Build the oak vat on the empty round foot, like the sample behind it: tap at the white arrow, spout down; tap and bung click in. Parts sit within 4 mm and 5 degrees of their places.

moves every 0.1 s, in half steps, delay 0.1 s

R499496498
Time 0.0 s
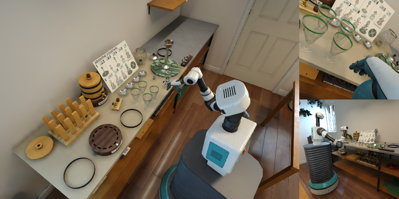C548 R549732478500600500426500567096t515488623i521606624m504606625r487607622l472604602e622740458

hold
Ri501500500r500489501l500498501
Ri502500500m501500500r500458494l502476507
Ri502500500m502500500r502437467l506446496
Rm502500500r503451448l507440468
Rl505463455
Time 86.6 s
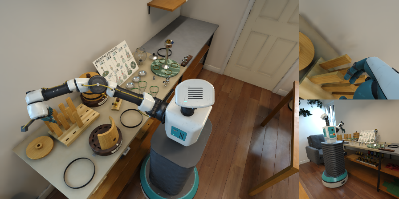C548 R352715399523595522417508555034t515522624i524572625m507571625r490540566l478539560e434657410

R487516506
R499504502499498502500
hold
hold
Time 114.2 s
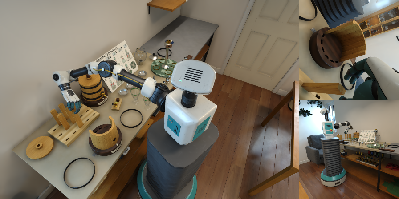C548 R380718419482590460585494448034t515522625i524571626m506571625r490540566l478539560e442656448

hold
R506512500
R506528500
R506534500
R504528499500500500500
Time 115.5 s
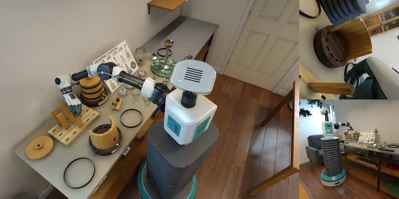C548 R381726419483590460585493448016t516531625i521563626m504562626r490540566l478539560e441659446

hold
Rt500504499i500497499m499498499
Rt500506498i500496498m499497499
Rt500508498i500495498m499496499
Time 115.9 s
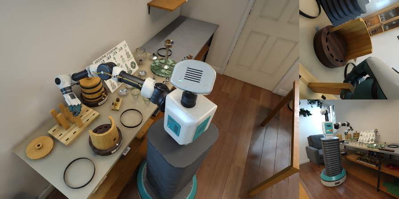C548 R381726419483590460585493448011t516533625i521559626m504559625r490540566l478539560e441659446

Rt499509498i500494498m500496499
Rt499510497m501496499
Rt499511497i500493498m502496499
hold
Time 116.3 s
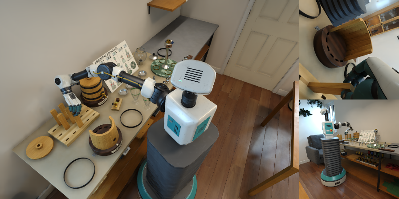C548 R381726419483590460585493448009t516534625i521559625m504559626r490540566l478539560e441659446

R504492501
R504476501
R506458498
R510440497500494500500
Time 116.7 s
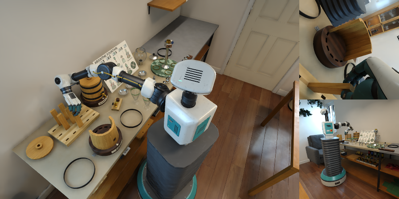C548 R380723419483590460585493448009t516534625i522558625m505559626r490540566l478539560e441657447

R515432500500484500500
R527438500500466500500
R544452499500450500500
R558470499500440500500
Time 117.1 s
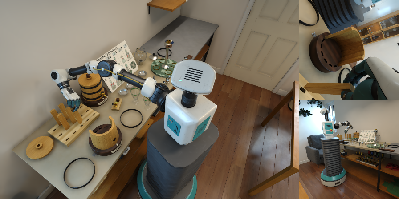C548 R384712419489590457593493463009t515534625i522558625m505559626r490540566l478539560e441653445

R567484501500438500500
R571492499500438500500
R571494499500438500500
R571496499501436498500
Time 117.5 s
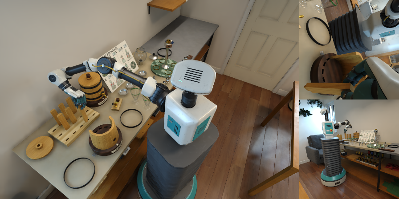C548 R397709419508590457600494505009t515534625i522558625m505559626r490540566l478539560e443647447

R570496498501438498500
R570496498500438500500
R570496498500438500500
R570498498500438500500
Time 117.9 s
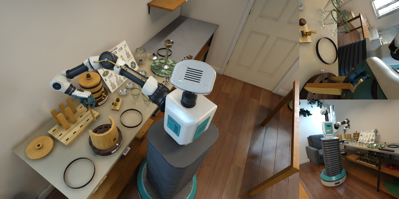C548 R411709420526590464588494548009t515534625i522558625m505559626r490540566l478539560e447641450

R570496496502438499500
R572496495500438500500
R572496495500440500500
R567496494499444498500
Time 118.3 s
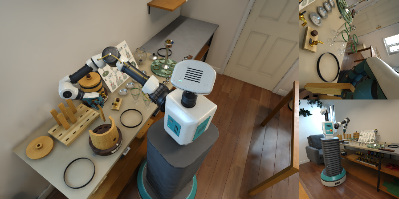C548 R426709420538590479559494581009t515534625i522558625m505559626r490540566l478539560e451638453

R560496490501450498500
R540496480500468500500
R520496471500484500500
R508498477
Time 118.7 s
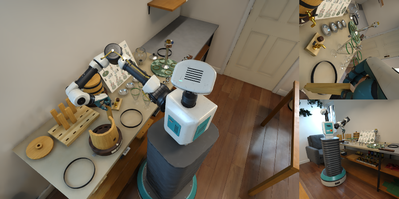C548 R436709418543590491534493594009t515534625i522558625m505559626r490540566l478539560e452634452

R501498489
hold
hold
hold
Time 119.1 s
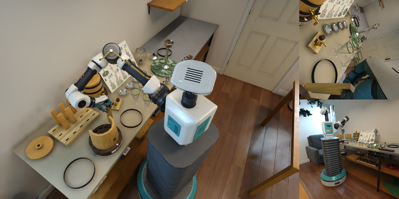C548 R436709415543590492531493595009t515534625i522558625m505559626r490540566l478539560e451631448

hold
hold
R501496498
hold
R500496500
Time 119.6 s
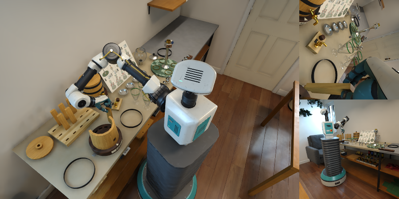C548 R436709415543590492532493595009t515534625i522558625m505559626r490540566l478539560e451631448

hold
hold
R499506498497502497500
R494514495496504495500
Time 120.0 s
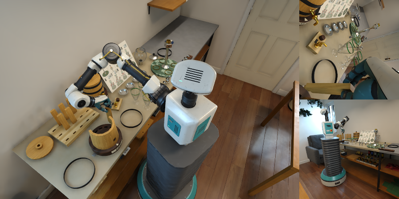C548 R436709415543590492532493595009t515534625i522558625m505559626r490540566l478539560e451631448

R495516489494502495500
R497514484
R501512483498500501500
R503510489
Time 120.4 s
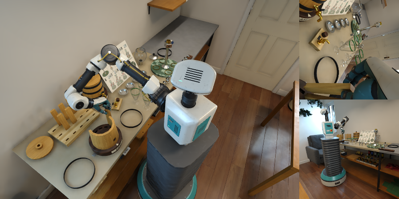C548 R435712414546588489533495594009t515534625i522558625m505559626r490540566l478539560e449632446

R503508495
R502510499
R502510499
R502508499
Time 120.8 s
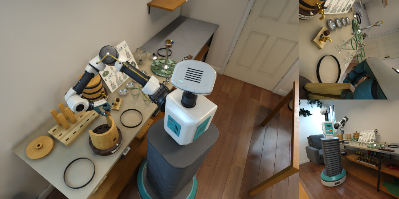C548 R434715412546588488533495594009t515534625i522558625m505559626r490540566l478539560e448632443

R502506499
hold
hold
hold
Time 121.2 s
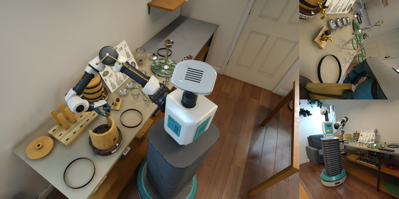C548 R434716412546588488533495594009t513534625i522558625m505559626r490540566l478539560e447632443

R505484503
R506470505502500501500
R510462514506500500500
R512466519510500499500
R510478514
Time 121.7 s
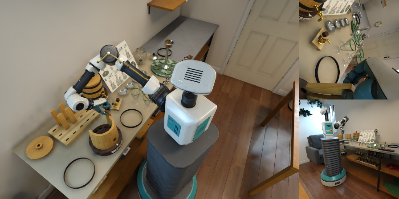C548 R435711414546588491533493594009t514534625i522558625m505559626r490540566l478539560e450631446

R506490505
hold
R502496499
hold
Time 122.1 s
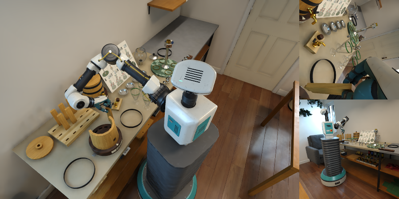C548 R436710416546588493533491594009t514534625i522558625m505559626r490540566l478539560e450632447

R499502496496500501500
R496510493490500501500
R496514487490500501500
R499514484494500502500
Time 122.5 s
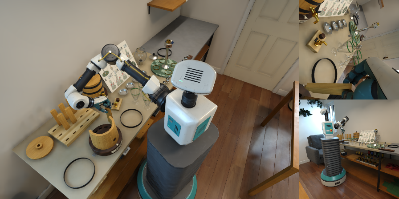C548 R435711415546588489533495594009t514534625i522558625m505559626r490540566l478539560e449632447

R501512483
R503510489
R503510495
R502510499
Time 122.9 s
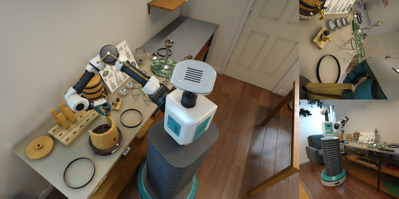C548 R435714412545588488533496594009t514534625i522558625m505559626r490540566l478539560e448632444

R502510499
R502508499
hold
hold
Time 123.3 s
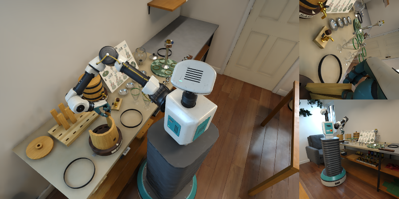C548 R434717412545588488533496594009t514534625i522558625m505559626r490540566l478539560e447632443

hold
R503504497502500501500
R501510496504500501500
R500512494506500498500
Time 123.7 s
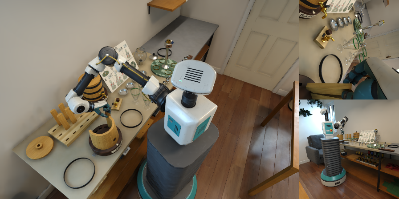C548 R434719412545589489533495594009t514534625i522558625m505559626r490540566l478539560e447632441

R500510494506500498500
R503506495
hold
hold
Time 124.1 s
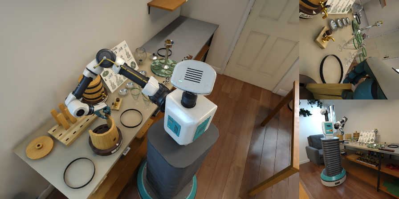C548 R434721411546588491533492594009t514534625i522558625m505559626r490540566l478539560e445632437

R502496499
Rt500501500i499500500m499499499
Ri499500500m500500499
R502494499t500499500i500501500m500501500
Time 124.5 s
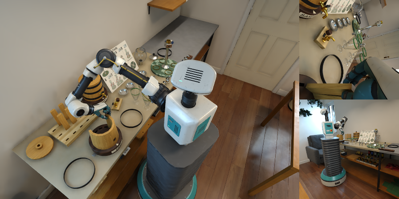C548 R434721411546588491533492594011t513533625i521559626m504559626r490540566l478539560e445632437

R502476501t500498500i500503500m500503501
R499458502500496500500t500496499i500505499m500505500
R476452505497484503500t501488499i501512500m500512499
R450456509495470504500t501490500i502510500m501509499
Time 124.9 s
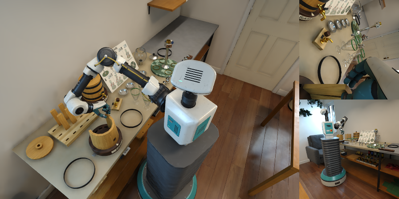C548 R432714411546589493529493596023t514528624i521565625m505566626r490540566l478539560e447629438

R427474514493458504500t501494500
R411490516493448504500m501501500
R403500519493444506500
R403502519492442507500
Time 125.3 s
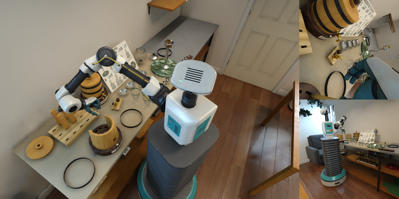C548 R414712415544590503495499600034t514522624i523572625m506571626r490540566l478539560e446626431

R406502520492442507500
R406502522492442507500
R406502522492442507500
R406502520490442507500
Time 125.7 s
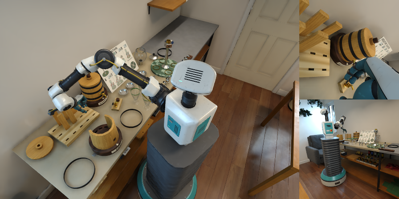C548 R394713420538592514456504590034t514522624i523572625m506571626r490540566l478539560e445627428

R406502520490444509500
R406502520490444509500
R412506520492448507500
R424508519493454506500
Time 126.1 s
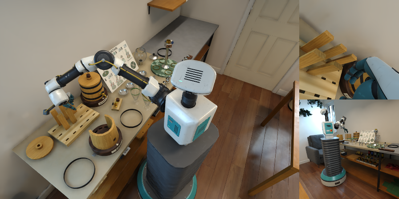C548 R374714424527594521425507566034t514522624i523572625m506571626r490540566l478539560e444630430

R445516512493466506500
R469522507495478504500
R489516503497490503500
R498504501
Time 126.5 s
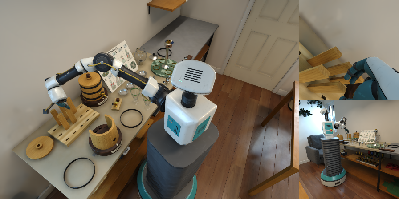C548 R365718426522595522415507552034t514522624i523572625m506571626r490540566l478539560e442633432

hold
hold
R504498501500500500500
hold
R504506499
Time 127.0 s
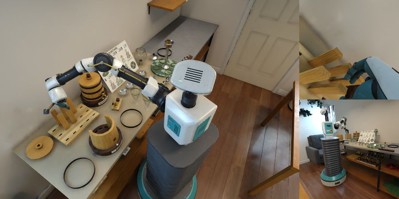C548 R365718426521595522415507552034t514522624i523572625m506571626r490540566l478539560e442633432

R504520499
R506532498
R504534499
R504524501
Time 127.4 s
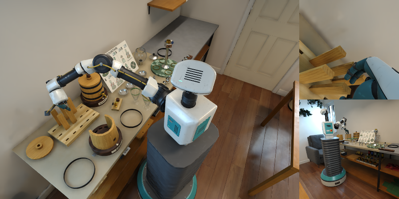C548 R365722426521595522415507552034t514522624i523572625m506571626r490540566l478539560e441635431

hold
R504498501
R504496499
hold
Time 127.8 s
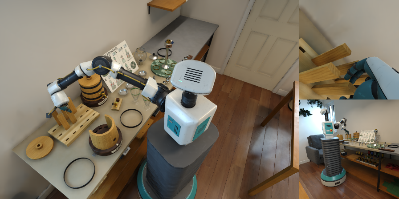C548 R365726426521595522415507552034t514522624i523572625m506571626r490540566l478539560e441637430

Rt502513500i498489501m498487500
hold
Ri498489499
hold
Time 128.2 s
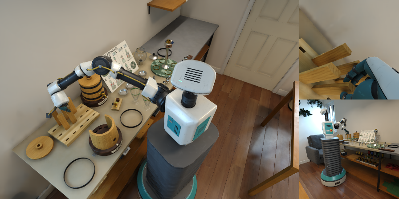C548 R365726426521595522415507552012t516533625i521561626m504560626r490540566l478539560e440637430

Rt500503500m500497499
Rt500505499i500497500m501496498
Rt500507498i500495499m501496497
Rt500509498i500494499m501496497
Rt499510497i500493498m500496497
Rt499511496m499496498
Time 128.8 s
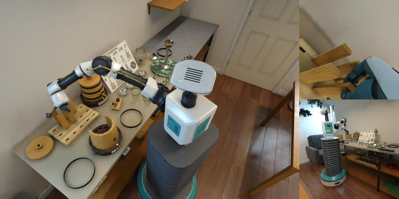C548 R365726426521595522415507552010t516534625i521559626m505558625r490540566l478539560e440637430

hold
hold
hold
R504476501
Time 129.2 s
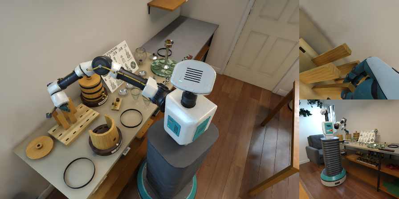C548 R365726426521595522415507552009t515534624i521558626m503558624r490540566l478539560e440637430

R504456499
R506440498500506500500
R509436495500516500500
R512442486500534500500
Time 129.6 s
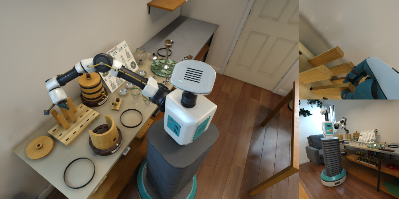C548 R366718426522595521416507554009t515534624i521558626m503558624r490540566l478539560e442634431

R520454477500550500500
R528470469502560499500
R533480465502562499500
R538488461500562500500
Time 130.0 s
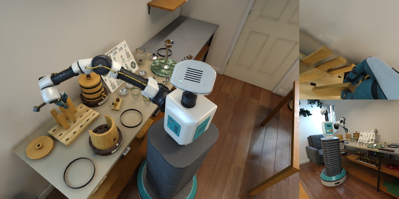C548 R371710419528595511445506583009t515534624i521558626m503558624r490540566l478539560e441632421

R538492461500560500500
R538494461500562500500
R538496461500562500500
R540496461500562500500
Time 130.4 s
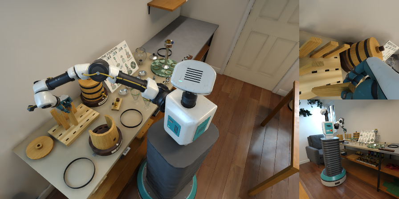C548 R378709411530596498486506599009t515534624i521558626m503558624r490540566l478539560e439635414

R540496461499560498500
R540496461499560498500
R542496460500562500500
R542496460500562500500
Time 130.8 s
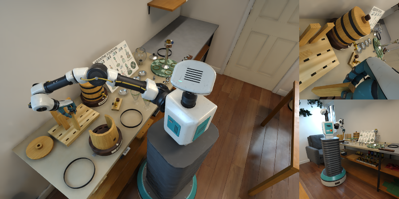C548 R386709402526595486528506596009t515534624i521558626m503558624r490540566l478539560e438637411

R544496460498562501500
R542496460498562501500
R542496458498562501500
R544496458500562500500
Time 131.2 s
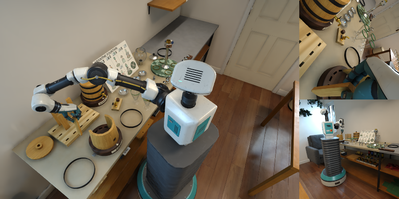C548 R393709393517595476566507574009t515534624i521558626m503558624r490540566l478539560e438636414

R544496458500562500500
R543496462499558498500
R543496468498552499500
R545496482498536501500
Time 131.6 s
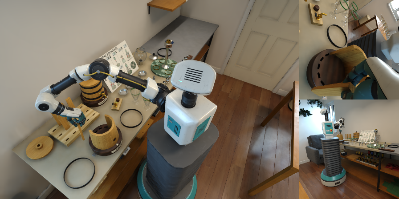C548 R400709386508596472589506546009t515534624i521558626m503558624r490540566l478539560e440634418

R544496495498518501500
R529496500
R513496500
hold
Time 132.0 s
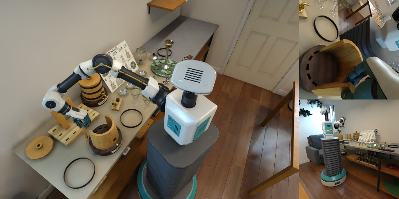C548 R407709385504595470594507534009t515534624i521558626m503558624r490540566l478539560e442630426

hold
hold
hold
hold
R503498503
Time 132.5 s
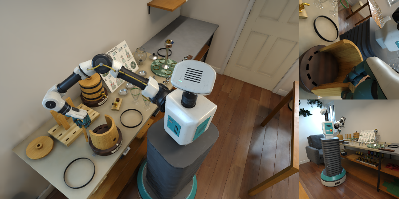C548 R407709385505595470594506534009t515534624i521558626m503558624r490540566l478539560e442630426

hold
hold
hold
R507504502505498496500
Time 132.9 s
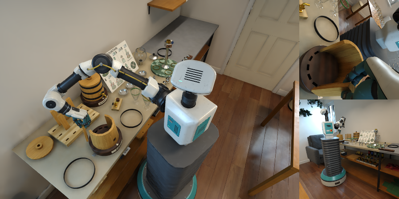C548 R407709385505595470594506534009t515534624i521558626m503558624r490540566l478539560e442631426

R509512503508498491500
R516516504505498490500
R520514502
R520510502501500498500
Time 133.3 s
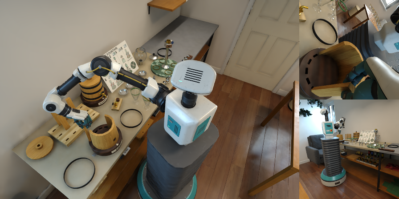C548 R409712386510596473593500536009t515534624i521558626m503558624r490540566l478539560e441632424

R515508502
R508510500
R504510499
R502510499
